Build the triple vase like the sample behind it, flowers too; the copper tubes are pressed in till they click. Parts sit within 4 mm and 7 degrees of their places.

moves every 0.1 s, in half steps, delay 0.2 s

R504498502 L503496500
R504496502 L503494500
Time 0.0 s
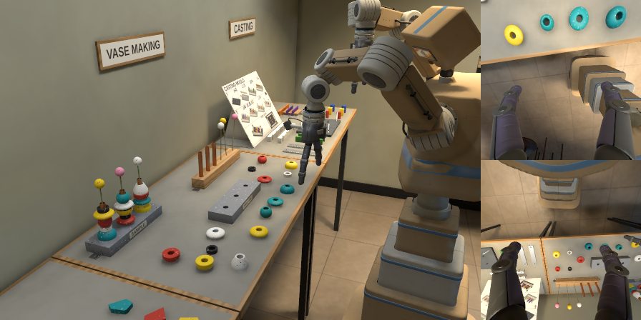C521 R600569593500600500452500412127t500426646i500574647e646525626 L550616523500600500548500588126t500575646i500426647e579533478

R506488501e484504505 L503486500e505480506
R506476501e476498508 L504474502e510462510
R503464500e475488507 L504462502e510450510
R503454500e481478505 L503454500e510446510
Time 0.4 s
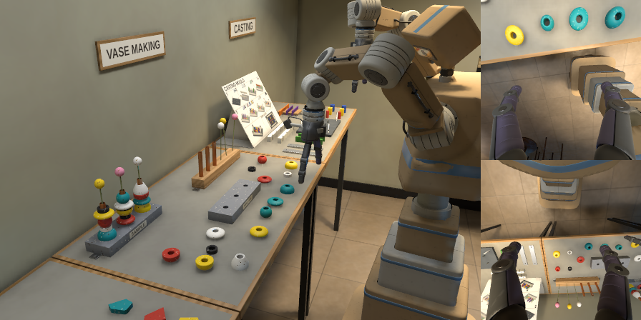C521 R600567593500600500452500412127t500426646i500574647e644524628 L550613523500600500548500588126t500575646i500426647e581529478

R503446500e488470501 L503444500e513440510
R504446502e494464499 L503444500e512444509
R506450501e497462500 L503448500e508448507
R504456502e498462497 L504454502e503452508
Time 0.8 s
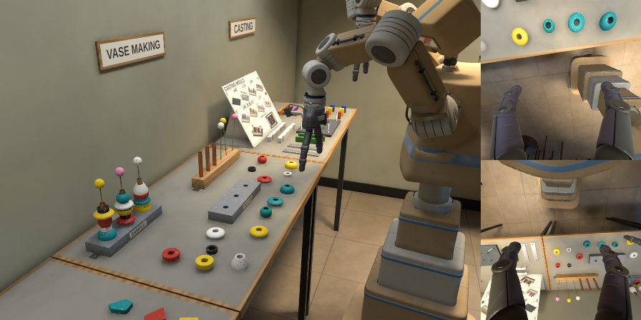C521 R600556593500600500452500412127t500426646i500574647e642518628 L550603523500600500548500588126t500575646i500426647e584517480

R503456500e498462497 L503456500e503452508
R504458502e496462498 L503458500e502454506
R504456502e496462498 L503456500e502454506
R504454502e499460498 L503454500e502452506
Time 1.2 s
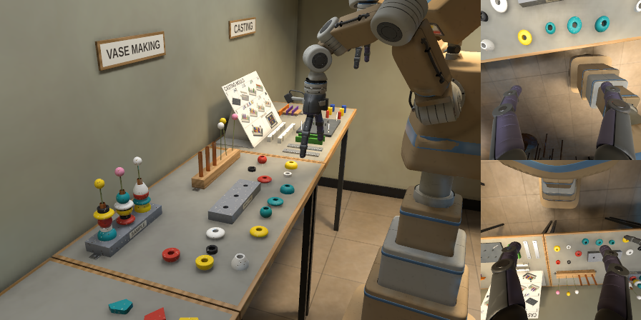C521 R600546593500600500452500412127t500426646i500574647e642509628 L550593523500600500548500588126t500575646i500426647e585507481

R504452502e498460497 L504450502e503450508
R506458501e496462498 L504456502e502454506
R504458502e496462498 L503456500e502454506
R503456500e496462498 L503456500e502454506
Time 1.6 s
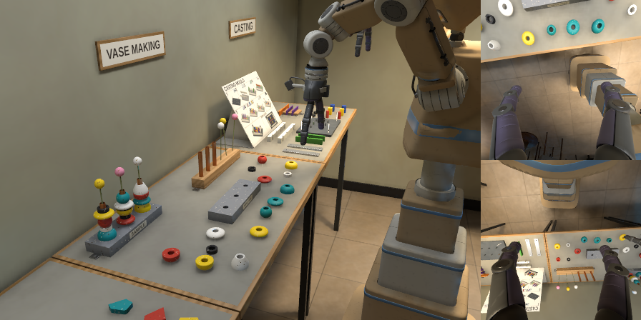C521 R600537593500600500452500412127t500426646i500574647e643500628 L550584523500600500548500588126t500575646i500426647e586497482

R503456500e496462498 L504454502e501454504
R506456501e496460498 L504452502e501454504
R506456501e497460500 L503454500e501454507
R504456502e497460500 L503454500e501452507
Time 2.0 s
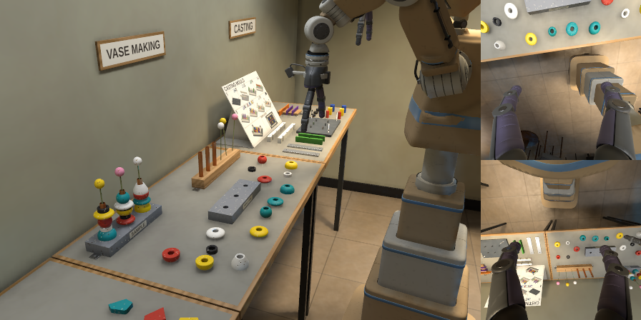C521 R600530593500600500452500412127t500426646i500574647e643491628 L550576523500600500548500588126t500575646i500426647e587487483

R504456502e496460498 L504454502e502452509
R504458502e496460498 L504456502e501452507
R504466502e496462498 L503466500e495456506
R504478502e496474498 L503478500e495470506
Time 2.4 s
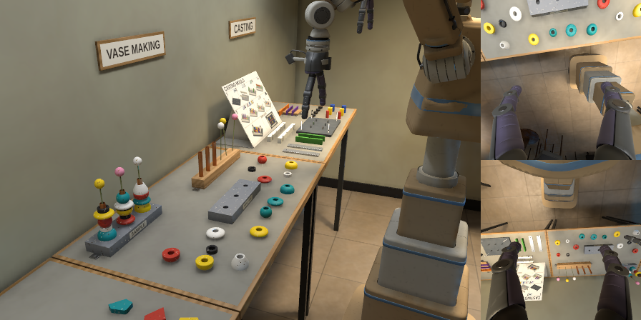C521 R600521593500600500452500412127t500426646i500574647e643482628 L550567523500600500548500588126t500575646i500426647e588477484

Re496492498
hold
R506496501
hold
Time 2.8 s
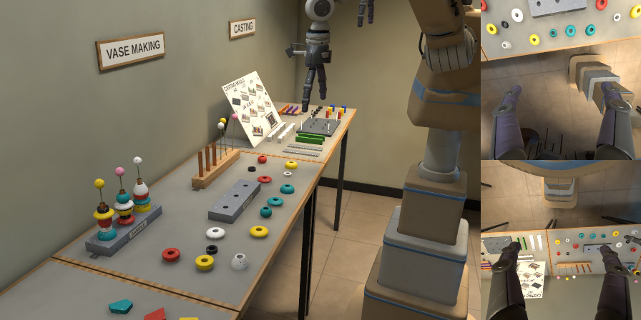C521 R600519594500600500452500412127t500426646i500574647e643479628 L550565523500600500548500588126t500575646i500426647e587473484

hold
hold
B501504502
B503510506
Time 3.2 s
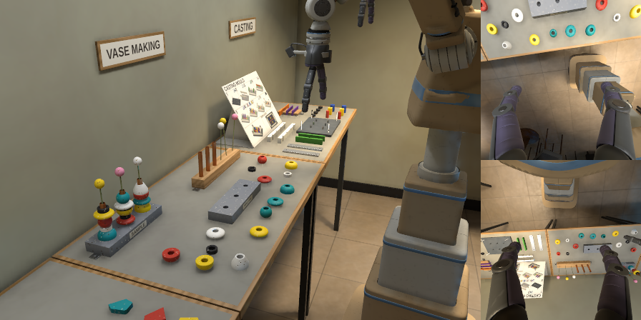C521 R600518593500600500452500412127t500426646i500574647e643478628 L550565523500600500548500588126t500575646i500426647e588473484

B505518510
B506526514
B508534518
B510540522
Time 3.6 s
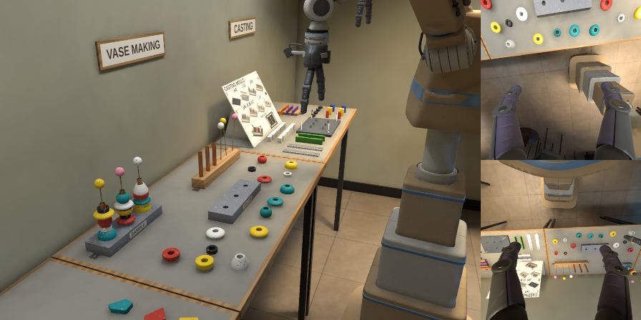C521 R593518585500600500455500411127t500426646i500574647e636479622 L546565513500600500545500589126t500575646i500426647e585473477

B511546525
B512553528
B513559531
B514562534
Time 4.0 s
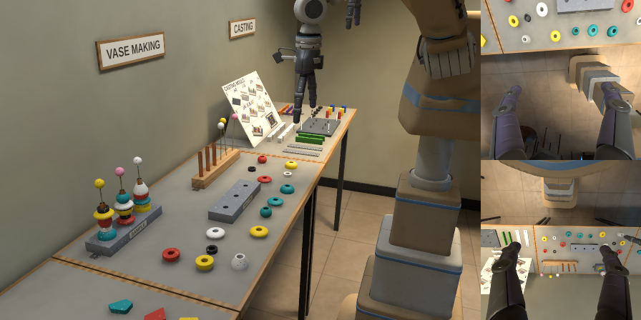C521 R580518567500600500461500408127t500426646i500574647e619479605 L538564493500600500539500592126t500575646i500426647e579473457

B515567536
B516569537
B516572539
B516572540
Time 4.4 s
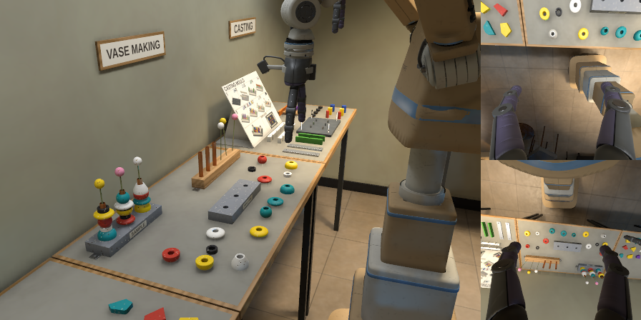C521 R563518537500600500470500405127t500426646i500574647e598479579 L528565458500600500530500596126t500575646i500426647e572473427

B517575540
B517574539
B516571538
B515569538
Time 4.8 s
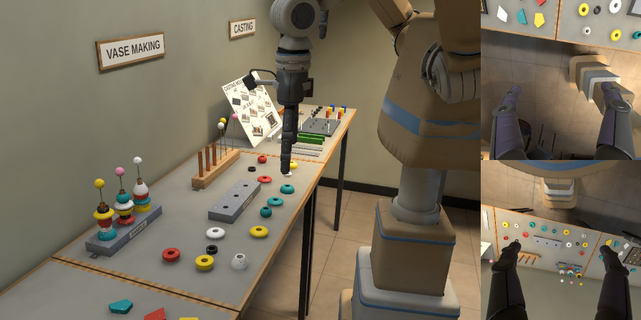C521 R544518497500600500483500401127t500426646i500574647e577478547 L520565414500600500517500599126t500575646i500426647e569473394

B514566536
B514564534
B513557531
B513553529
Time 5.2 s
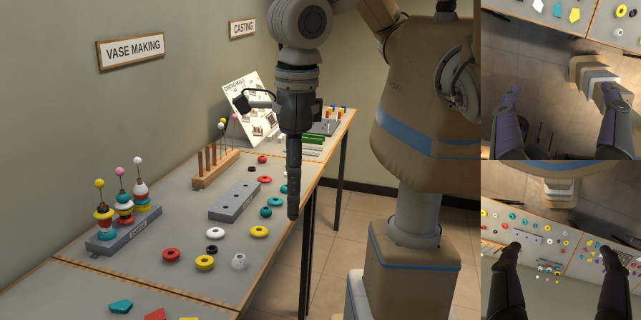C521 R535518468500600500492500400127t500426646i500574647e561478517 L518565383500600500508500600126t500575646i500426647e569473363

B511547526
B509540521
B508533517
B507526514
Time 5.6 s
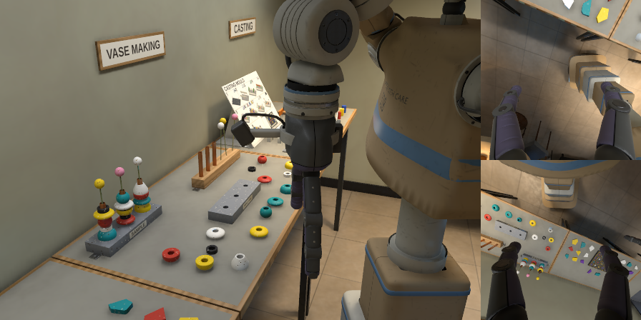C521 R529518443500600500499500400127t500426646i500574647e551478494 L519565357500600500501500600126t500575646i500426647e571473341

B505518510
B502510506
hold
hold
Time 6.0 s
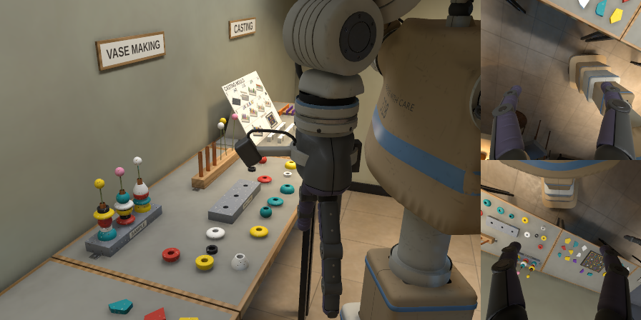C521 R528518432500600500502500400127t500426646i500574647e548478484 L520565347500600500497500600126t500575646i500426647e572473332

hold
hold
hold
hold
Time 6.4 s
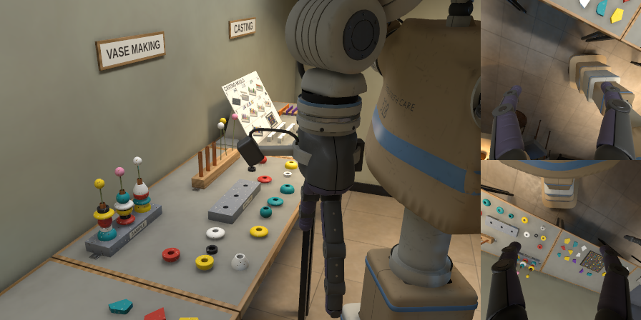C521 R528518433500600500502500400127t500426646i500574647e548478484 L520564347500600500497500600126t500575646i500426647e572473332

hold
hold
R504498505
R507500502499500498500
